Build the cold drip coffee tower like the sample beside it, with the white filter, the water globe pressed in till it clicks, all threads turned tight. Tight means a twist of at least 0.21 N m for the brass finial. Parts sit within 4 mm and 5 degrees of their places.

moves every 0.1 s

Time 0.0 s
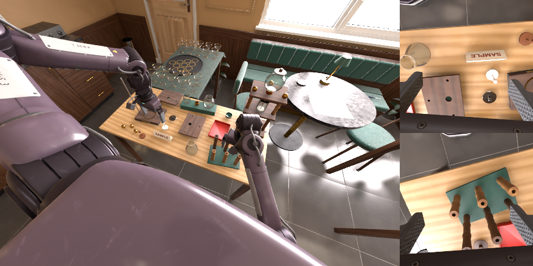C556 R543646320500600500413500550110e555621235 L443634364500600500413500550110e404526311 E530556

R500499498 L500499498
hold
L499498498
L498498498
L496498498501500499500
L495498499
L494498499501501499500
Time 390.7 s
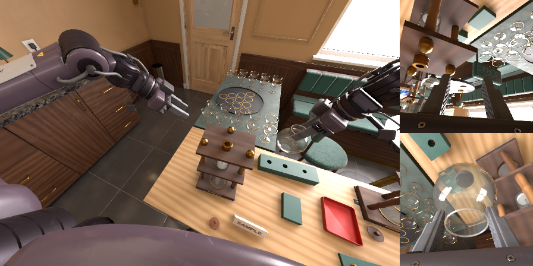C549 R582585325476594524430500428052e628530239 L489579342570571511484500599040e385541283 E511549

R459469495500494500500e486472512
R458470495500494500500e484471511
R456470495500495500500e483473511
R455472495500495501500e482477514
R454475495500494501500e482480516
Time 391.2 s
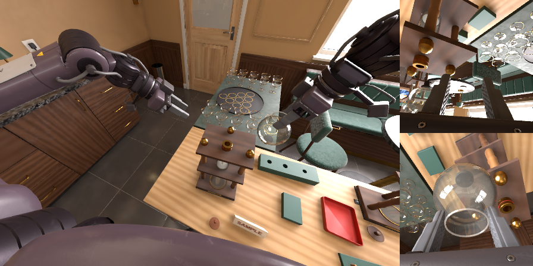C549 R558569322473594521438500421052e620515245 L490578342570571511484500599040e385541283 E511549

R453477496500494500500e481481518
R453480497500494500500e478482519
R455484497500495501500e478484518
R458487497500496501500
R465493497501496500500
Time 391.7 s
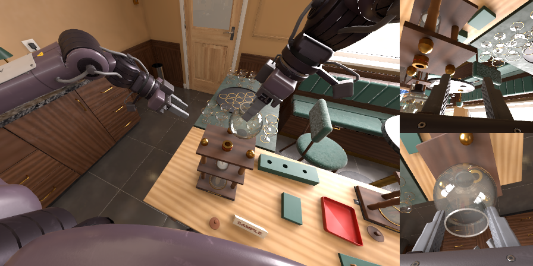C549 R533560321472594518446500416052e608505254 L490579342570571511484500599040e385541283 E511549

R473501497501496500500
R482509498
R490514498500499501500
R497514498
R501510498
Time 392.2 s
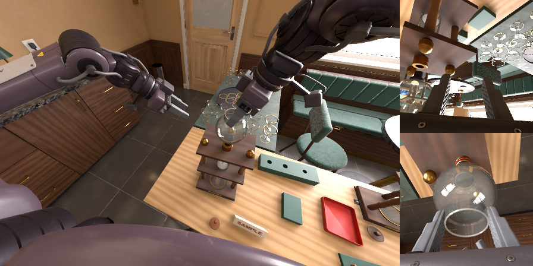C549 R526567320471594517449500414052e605506259 L490579342570571511484500599040e385541283 E511549

R501505498
hold
hold
hold
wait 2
R502499499
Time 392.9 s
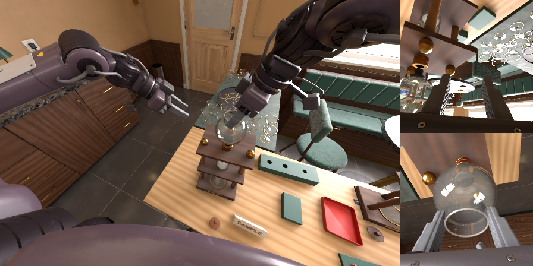C549 R525567320471594517449500414052e605506260 L490579342570571511484500599040e385541283 E511549

R503500498
R503500498
hold
hold
R500500498
R500502497
